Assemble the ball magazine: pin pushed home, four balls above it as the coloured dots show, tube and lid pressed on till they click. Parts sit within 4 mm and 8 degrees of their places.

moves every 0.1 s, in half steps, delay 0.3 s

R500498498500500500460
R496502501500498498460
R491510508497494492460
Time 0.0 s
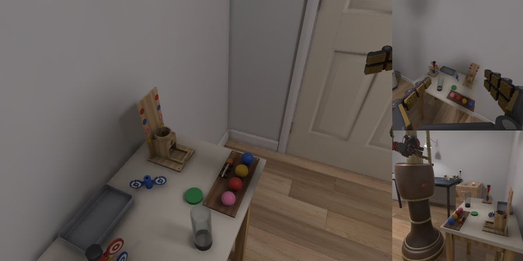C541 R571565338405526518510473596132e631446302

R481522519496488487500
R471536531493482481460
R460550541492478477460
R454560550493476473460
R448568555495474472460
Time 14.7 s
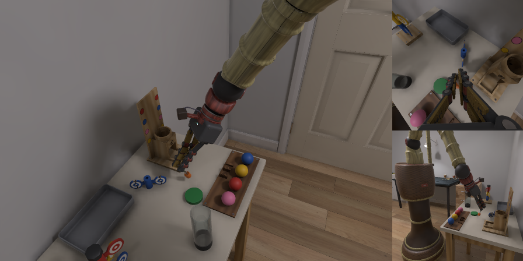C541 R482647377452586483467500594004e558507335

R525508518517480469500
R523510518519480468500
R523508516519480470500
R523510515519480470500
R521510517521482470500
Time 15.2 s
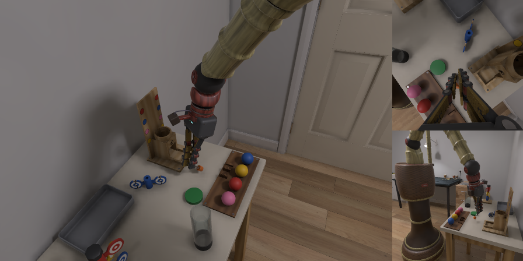C541 R489650383479597488450500586004e552507335

R521510515524482472500
R520512513524482472500
R518510513526482473500
R518512513526482473500
R516512512524482476500
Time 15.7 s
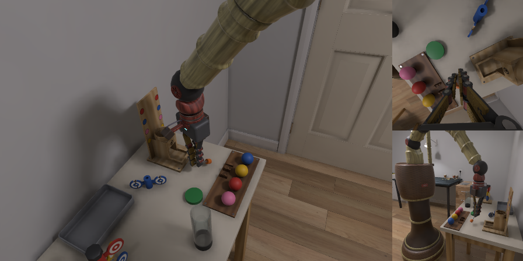C541 R493653387505600504436500577004e545510331

R514512510523484480500
R511510506520486485500
R509508503514488488500
R506508501509492492500
hold
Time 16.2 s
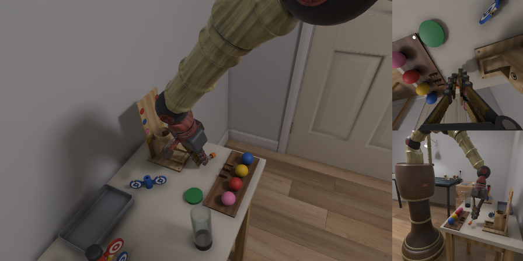C541 R497657391522594526425500567004e538515325

hold
R504496499500500500500
hold
hold
hold
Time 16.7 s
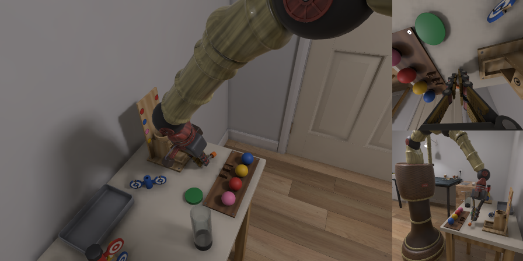C541 R497658391525591532422500563004e536518323

R504502497
R504508497500500498500
R504510499
R502504500
R502500500
hold
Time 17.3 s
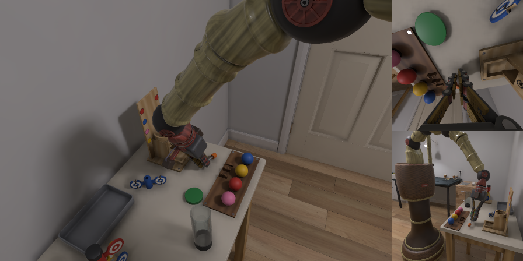C541 R498660391527591532422501563004e536519323

hold
R504496499502500500519
hold
hold
hold
hold
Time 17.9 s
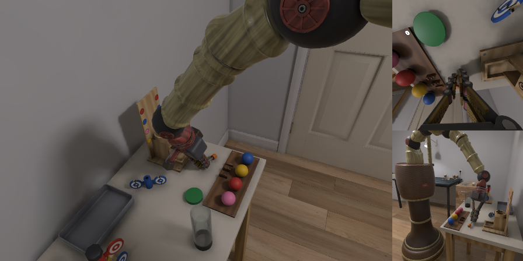C541 R498661391527591532422501563004e536521323

hold
hold
hold
R502490500
R502478500
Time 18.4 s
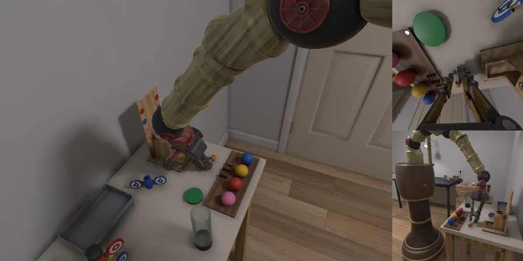C541 R498661391527591532422501563025e536521323

R505468503497500505500
R511466506491500508500
R519470517484500513500
R527474526477502518500
R530480534473502523500
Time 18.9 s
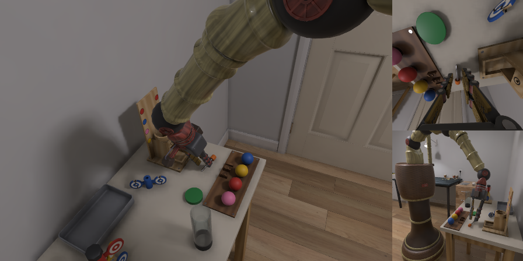C541 R498657391525592531422500563025e536518323

R532484535473502523500
R532492533473502523500
R530494534473502523500
R527502528475500520500
R522506521481500517500
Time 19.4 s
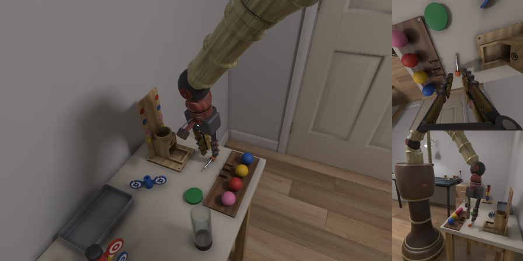C541 R504653398510599512423500564025e546510333

R512510512486500514500
R509510505491502510500
R504506501
R502500498498500502500
R502498498
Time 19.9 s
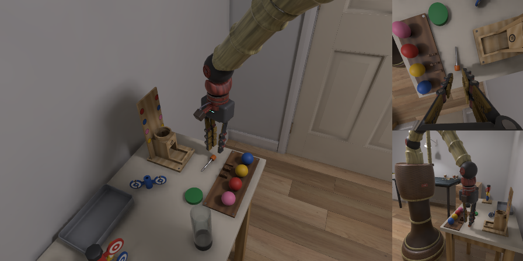C541 R509655404495600495423500564025e556513343

R502498500500500500500
hold
hold
R501508494
R499520492500498498500
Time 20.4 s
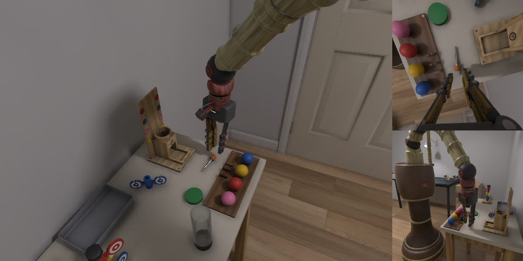C541 R509656404494600494424499564025e558515344

R498528490
R497524496
R501518496
R502510498
hold
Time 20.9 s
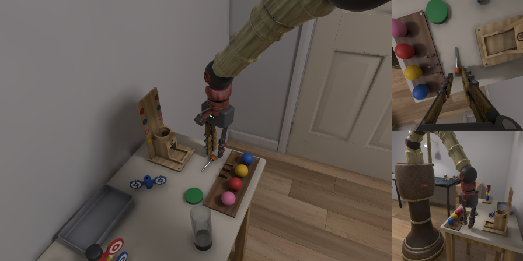C541 R508660403495600493423501564025e556519344

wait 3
R504496499500500500475
hold
hold
R502496498
hold
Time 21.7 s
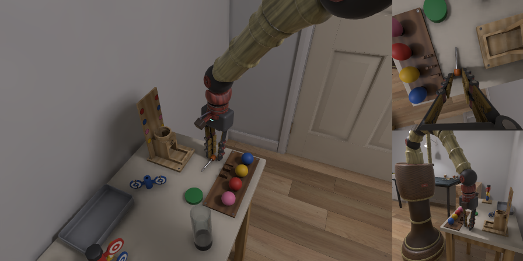C541 R508663403495600493423501564025e556521344

hold
hold
hold
R502494500
R502480498500502500500
